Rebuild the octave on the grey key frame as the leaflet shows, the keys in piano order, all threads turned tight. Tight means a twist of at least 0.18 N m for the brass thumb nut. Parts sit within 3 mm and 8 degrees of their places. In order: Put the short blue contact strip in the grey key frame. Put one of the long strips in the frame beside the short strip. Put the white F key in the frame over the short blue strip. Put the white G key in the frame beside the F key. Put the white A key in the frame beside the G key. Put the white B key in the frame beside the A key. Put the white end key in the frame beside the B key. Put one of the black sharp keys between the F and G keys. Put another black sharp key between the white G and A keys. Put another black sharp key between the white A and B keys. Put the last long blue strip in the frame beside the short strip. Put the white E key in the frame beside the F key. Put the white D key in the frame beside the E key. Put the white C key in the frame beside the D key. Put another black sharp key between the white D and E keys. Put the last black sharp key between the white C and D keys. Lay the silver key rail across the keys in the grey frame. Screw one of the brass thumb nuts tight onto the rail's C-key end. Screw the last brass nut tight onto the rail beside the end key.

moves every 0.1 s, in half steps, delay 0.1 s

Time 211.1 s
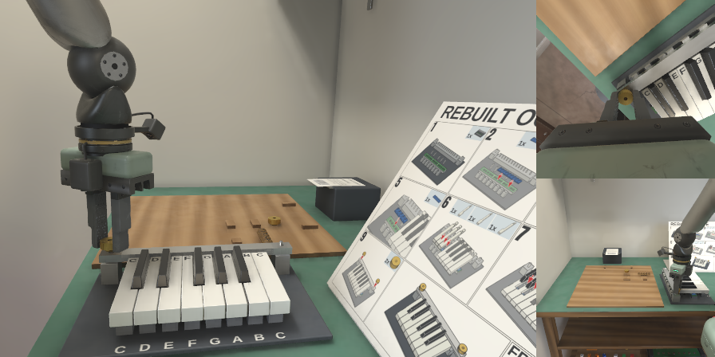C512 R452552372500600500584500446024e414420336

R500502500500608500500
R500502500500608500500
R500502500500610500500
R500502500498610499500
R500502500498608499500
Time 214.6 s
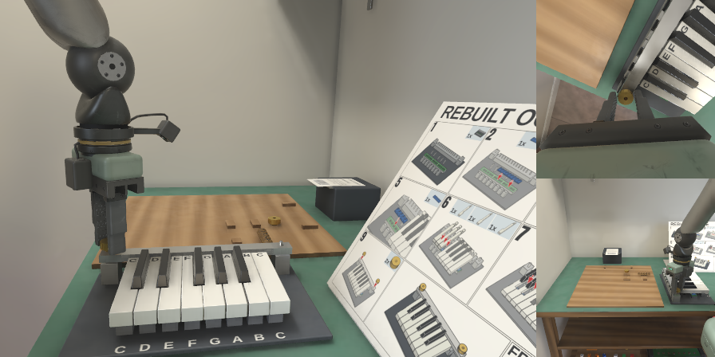C512 R452552372500600500578500438031e413420337

R500502500500392500500
R503502499500392500500
R500500500500392500500
R500498500500394500500
R500500500500392500500
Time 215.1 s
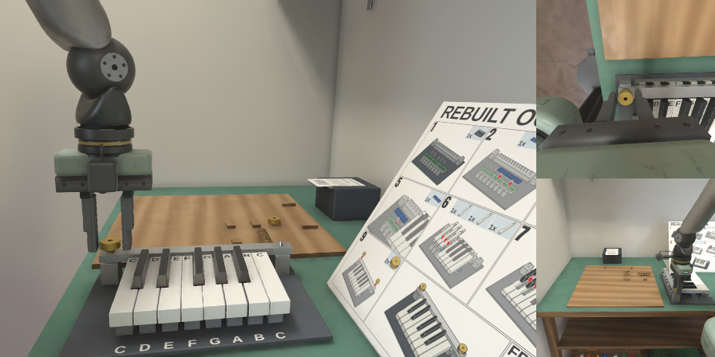C512 R452552372500600500593500536031e415420335

R500500500500392500500
R500500500500392500500
R500500500500392500500
R500500500500392500500
R500500500500398500500
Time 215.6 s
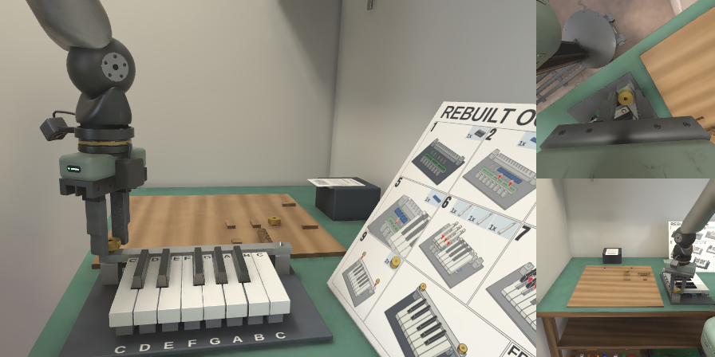C512 R452552372500600500516500599031e416420335

R500500500500428500500
R500500500500460500500
R500500500500482500500
hold
hold
